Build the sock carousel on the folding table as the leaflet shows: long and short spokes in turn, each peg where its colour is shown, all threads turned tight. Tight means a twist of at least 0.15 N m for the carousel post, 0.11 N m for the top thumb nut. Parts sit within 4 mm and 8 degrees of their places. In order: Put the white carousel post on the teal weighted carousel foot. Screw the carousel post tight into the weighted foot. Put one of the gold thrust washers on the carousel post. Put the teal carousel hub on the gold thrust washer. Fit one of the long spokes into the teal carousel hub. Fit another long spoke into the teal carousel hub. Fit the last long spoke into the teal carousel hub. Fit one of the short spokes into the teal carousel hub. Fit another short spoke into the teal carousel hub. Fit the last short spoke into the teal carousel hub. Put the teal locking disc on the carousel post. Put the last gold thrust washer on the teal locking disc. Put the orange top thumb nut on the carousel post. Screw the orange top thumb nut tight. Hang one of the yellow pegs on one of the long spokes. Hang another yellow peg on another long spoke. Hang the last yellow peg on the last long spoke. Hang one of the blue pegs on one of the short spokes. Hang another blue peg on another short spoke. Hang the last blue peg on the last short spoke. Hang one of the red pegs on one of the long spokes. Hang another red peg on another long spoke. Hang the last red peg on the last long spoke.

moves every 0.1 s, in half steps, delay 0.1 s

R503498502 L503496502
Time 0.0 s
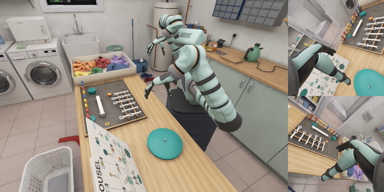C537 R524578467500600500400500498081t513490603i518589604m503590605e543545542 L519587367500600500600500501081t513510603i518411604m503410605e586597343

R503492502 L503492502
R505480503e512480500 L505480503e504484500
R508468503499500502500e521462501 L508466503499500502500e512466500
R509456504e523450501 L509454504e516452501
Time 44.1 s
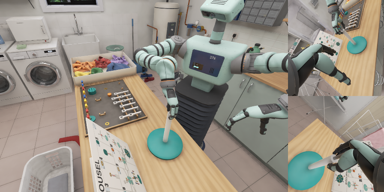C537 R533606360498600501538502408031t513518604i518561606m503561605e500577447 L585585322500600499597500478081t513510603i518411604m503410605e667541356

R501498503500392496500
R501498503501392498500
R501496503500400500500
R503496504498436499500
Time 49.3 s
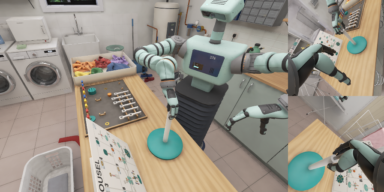C537 R533606360499600501528501404030t513518604i517561605m503560605e499573448 L585585321500600499597500478081t513510603i518411604m503410605e667541356

R499498502501392498500
R501498503501392498500
R503496504499398497500
R503496504498436499500
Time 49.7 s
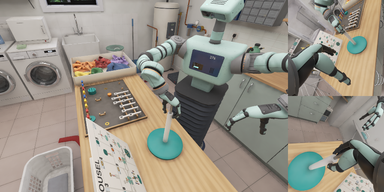C537 R533606359499600500589501455030t513518604i517561605m503560605e506577440 L585585321500600499597500478081t513510603i518411604m503410605e667541356

hold
hold
hold
hold
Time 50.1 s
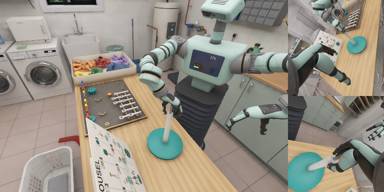C537 R533606359500600500596500472030t513518604i517561605m503560605e512576435 L585585321500600499597500478081t513510603i518411604m503410605e667541356

hold
Rt500505500i500495500m500496500
R501498503
Ri500494500m500495500
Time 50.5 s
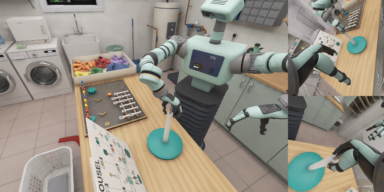C537 R533606359499600500596501472024t513521604i517557605m503557605e513575434 L585585321500600499597500478081t513510603i518411604m503410605e667541356

R500498504501502498500t500504500i500494500m500495500
Rt500499500i500499500
R500498504500502500500i500498499m500500501
R500498504499508502500t501507498i500494498m500499499
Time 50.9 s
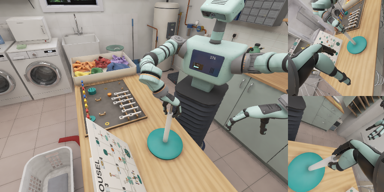C537 R534606359500600500596500471021t512521604i518556606m503554605e513576434 L585585321500600499597500478081t513510603i518411604m503410605e667541356

R500498504500522500500t501513497i500490497m500497498
R500498504500558500500t501515496i500489497m500495498
R500496504500592500500
R500496504500606500500t503515496i499489497
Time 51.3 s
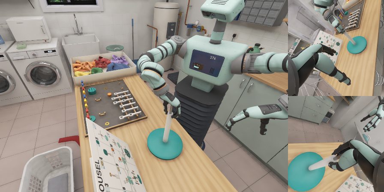C537 R534606359499600501582501442018t512523604i519554605m503554605e507577439 L585585321500600499597500478081t513510603i518411604m503410605e667541356

R500498504497608501500t503516495i498488496m501495498e465484543
R501498503497608501500i498487496
R501496503498608499500
R501498503498608499500m500495498
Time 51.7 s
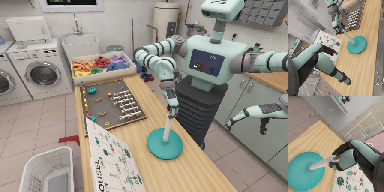C537 R534606359500600501503501400018t512524604i518554606m504554605e499570448 L585585321500600499597500478081t513510603i518411604m503410605e667540356

R501498503499610502500
R501496503499610502500
R499496502499610502500
R499496502501610503500
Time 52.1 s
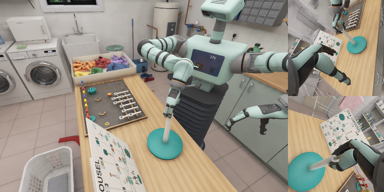C537 R534606359501600501436501423018t512524604i518554606m503554605e505561442 L585585321500600499597500478081t513510603i518411604m503410605e667540356

R499496502501610503500
R498496504501610503500
R500496504501602503500
R501494503500562504500t504516496m500496499
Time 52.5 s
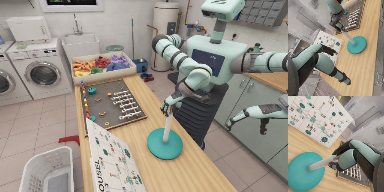C537 R533606359501600501400501505018t512523604i518554605m503553605e529550427 L585585321500600499597500478081t513510603i518411604m503410605e666540356

R501494503499520502500
R500494504499504502500
hold
hold
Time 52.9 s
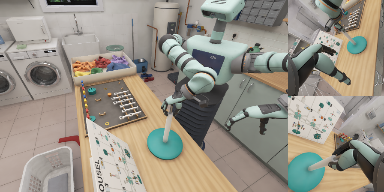C537 R533606359499600500401499514018t512523604i518554606m503553605e533550426 L584585322500600499597500478081t513510603i518411604m503410605e666540356

R501496503500498500500t503513497i500490497m501497499
R500496504500494500500t501504499i500497499m500499499
R500496504500488500500t500499500i500501500m500501500
R499496502500474500500t500498500
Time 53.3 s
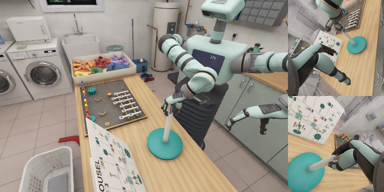C537 R533606359499600500401499511019t513523604i518555606m503554605e532550426 L585585321500600499597500478081t513510603i518411604m503410605e666540356

R501498503501442498500t500498500i500501500m500502500
R500498504501410498500t500498500i500502500m500502500
R500498504501394498500t500496500i500506500m500506500
R500498504501392498500t500497500
